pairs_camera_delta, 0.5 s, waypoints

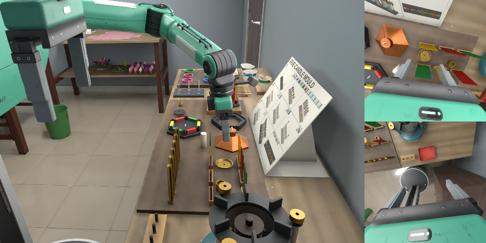R -159 -39 401, 3 89 45, -7 46 -89, 110. L 133 27 894, 14 89 44, -8 45 -89, 74. Base. Camera 575, -3 -89 -45

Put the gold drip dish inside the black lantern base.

R: position x=+0 y=+0 z=+0 | L: position x=+1 y=+97 z=+50 | base forward=+0 left=+0 turn_left=+0.0
